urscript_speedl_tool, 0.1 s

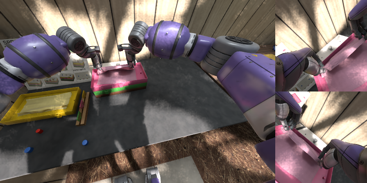R -44 337 482, 1 100 -2, -35 2 94, 0, tips 15 42 124, 21 56 126, 4 45 124, -13 47 122. L -231 342 460, 1 100 -2, 5 -2 -100, 0, tips 18 -44 125, 20 -60 125, 4 -49 127, -13 -49 121. Base. Camera 481, 0 78 63, 100 0 0

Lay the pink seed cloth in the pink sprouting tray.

speedl(in_tool([0.009, -0.032, 0.022, 0.00, 0.00, 0.00]), a=5) # right
rq_move(255) # right
set_thumb([0.000, 0.000, 0.000]) # right
set_index([0.000, 0.000, 0.000]) # right
set_middle([0.000, 0.000, 0.000]) # right
set_ring([0.000, 0.000, 0.000]) # right
speedl(in_tool([0.002, 0.024, 0.016, -0.03, 0.01, 0.09]), a=5) # left
rq_move(255) # left
set_thumb([0.000, 0.000, 0.000]) # left
set_index([0.000, 0.000, 0.000]) # left
set_middle([0.000, 0.000, 0.000]) # left
set_ring([0.000, 0.000, 0.000]) # left
set_base([0.000, 0.000, 0.00])
